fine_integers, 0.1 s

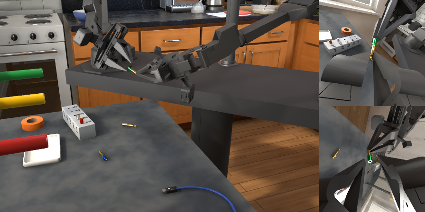R 405 -155 172, 38 83 -42, -15 50 85, 26. L 406 -112 151, 1 -93 -36, -100 -4 7, 5. Camera 1178 315 433, -83 -39 -40, -43 90 0
40539,-15534,17199,941,23430,13896,2589,40560,-11174,15089,15265,-14007,9699,524

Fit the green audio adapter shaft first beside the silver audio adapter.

40589,-15550,17157,959,23438,13838,0,40546,-11175,15074,15257,-14011,9684,0
